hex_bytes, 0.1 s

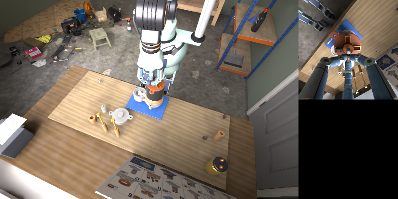R 22 432 392, 4 100 -2, -11 -1 -99, 6, tips 0 -11 146, 10 6 147, -8 5 145. Base. Camera 1438, 3 82 57, 100 -4 0

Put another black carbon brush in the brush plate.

80080080A800800800FFF800800800800800800800800800800800800
